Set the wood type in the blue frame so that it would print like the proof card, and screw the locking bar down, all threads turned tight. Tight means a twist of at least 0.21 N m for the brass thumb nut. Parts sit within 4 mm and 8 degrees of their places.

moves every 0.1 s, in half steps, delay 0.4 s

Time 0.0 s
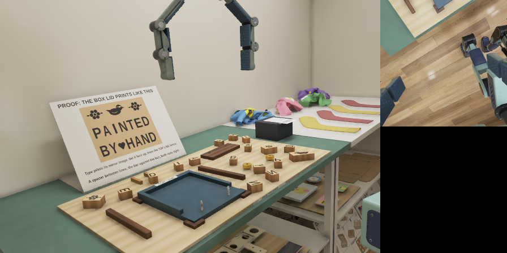C513 R508508379500600500588500547138e594431367

hold
R502500508
R505500523500498500460
R511502550500494500460
R518502576500490500460
R524502598500488500460
R529502617500486500460
R531504627500486500460
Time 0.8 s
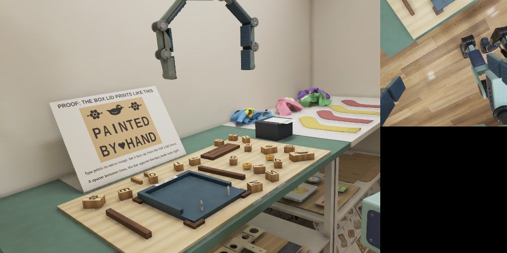C513 R509508385500600500587500549132e595431368

R532504629501486498460
R531502627503486499471
R532502629503484499500
R532504629503484499500
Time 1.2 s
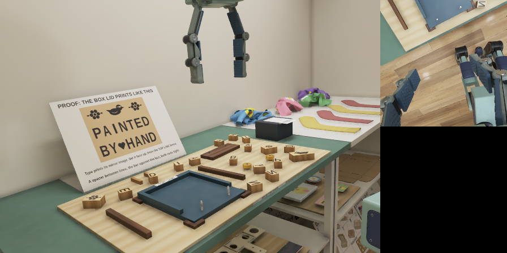C513 R515509409500600499582501558077e594432371

R529504626503486499500
R529504618502486501500
R526504603500488500500
R520502580503490499500
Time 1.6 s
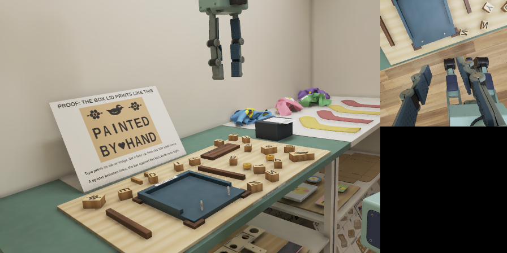C513 R521509433500600499575501566049e590433377

R512502552503494499500
R506500526
R501500510
R499500502502500501500
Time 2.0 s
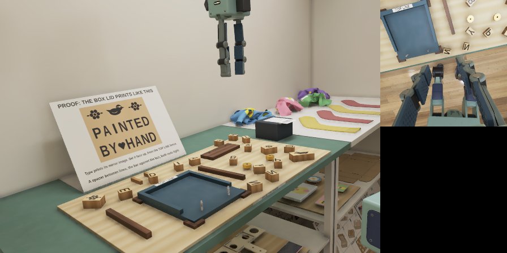C513 R528510459501600499568501573049e583437392

hold
hold
B504498504
B513492515
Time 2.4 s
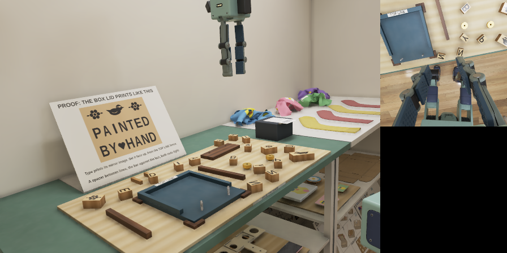C513 R529510463500600499567500574049e582438394

B526484528
B538478540
B547473549
B550471554
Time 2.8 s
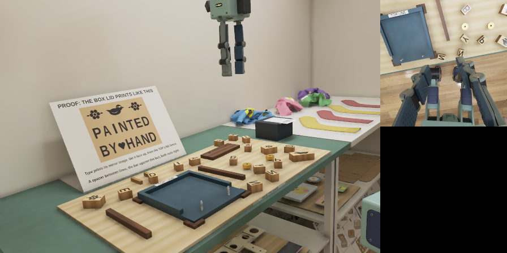C513 R527510463500600500566500575049e582438396

R500500500 B549472553
B545474548
B538479540
B525486527
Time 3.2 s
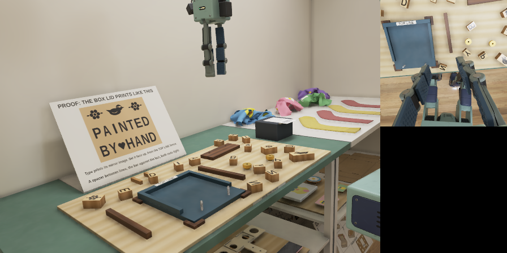C513 R513510473500600500555500584048e577438413

B512493513
hold
hold
hold
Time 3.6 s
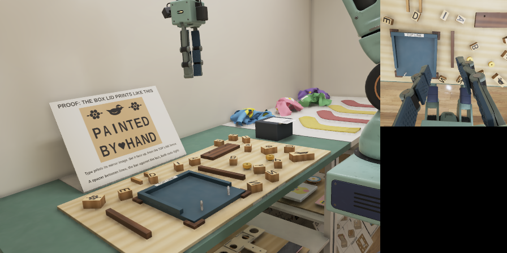C513 R500510480501600500544500590049e571438428

hold
hold
R510500496500512500500
R523498492500526500500
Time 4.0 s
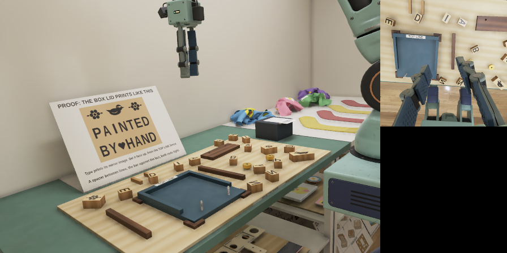C513 R500510480500600500544500590049e570438429

R540496486500548500500
R554494483500566500500
R561494479500574500500
R558494479500572500500
R544496485500556500500
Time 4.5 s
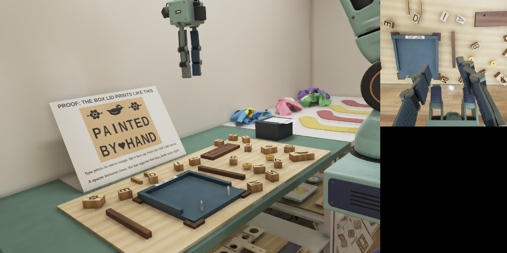C513 R503510479500600500556500583049e574436426

R528498492500534500500
R513500496499516499500
R504500499499506499500
hold
